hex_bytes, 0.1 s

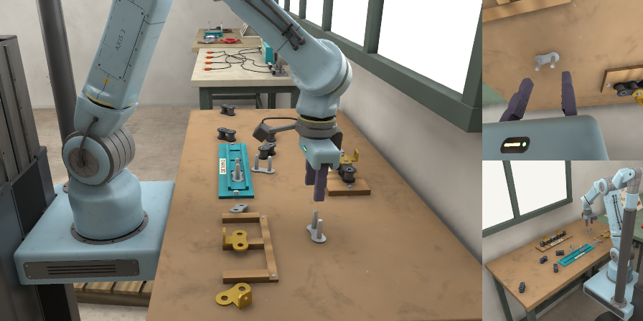R 124 330 671, -2 100 1, -10 -1 99, 49. Camera 422, 0 40 92, 100 0 0

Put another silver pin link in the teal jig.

7E97D285680C7FB7FF521
